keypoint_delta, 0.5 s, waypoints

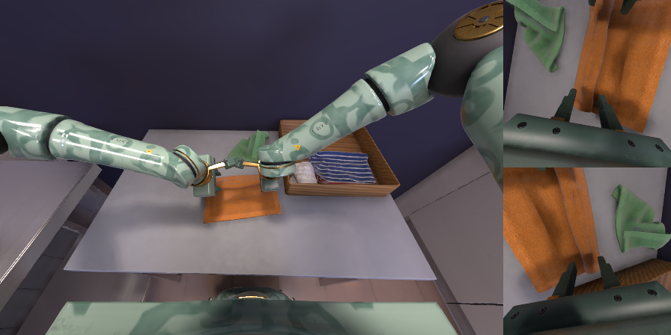R 40 466 320, -7 92 40, -9 -40 91, 40. L -113 466 305, 16 90 41, 9 40 -91, 40. Base. Head 0 52. Camera 1338, 0 79 62, 100 0 0

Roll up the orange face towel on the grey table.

R495486551508503418505535447 L495486551508502419505534448 B500500500 E501500
